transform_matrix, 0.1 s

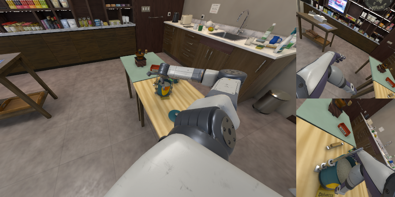R 407 -659 97, -12 -15 -98, 53 -85 7, 96, tips 15 -13 121, 21 108 122, 4 106 126, -13 103 122, -28 102 103. L 607 93 427, 10 -86 -49, -99 -14 4, 96, tips 15 12 123, 21 -106 124, 4 -106 125, -13 -107 122, -28 -104 102. Base. Head -52 45. Camera 100 -63 593, 44 -55 -71, -78 -62 0
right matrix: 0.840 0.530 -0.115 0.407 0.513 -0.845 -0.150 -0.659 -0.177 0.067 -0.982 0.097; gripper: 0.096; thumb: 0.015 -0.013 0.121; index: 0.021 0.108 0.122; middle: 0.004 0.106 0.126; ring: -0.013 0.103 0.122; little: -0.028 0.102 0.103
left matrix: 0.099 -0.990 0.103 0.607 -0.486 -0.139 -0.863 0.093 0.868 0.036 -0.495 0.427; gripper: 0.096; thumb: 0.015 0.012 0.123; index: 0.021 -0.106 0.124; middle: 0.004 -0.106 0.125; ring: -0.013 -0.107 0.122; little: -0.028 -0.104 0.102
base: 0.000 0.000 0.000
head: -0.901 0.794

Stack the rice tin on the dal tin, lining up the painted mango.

right matrix: 0.840 0.530 -0.118 0.406 0.513 -0.846 -0.146 -0.659 -0.177 0.062 -0.982 0.096; gripper: 0.090; thumb: 0.014 0.002 0.124; index: 0.021 0.100 0.125; middle: 0.005 0.094 0.127; ring: -0.012 0.098 0.123
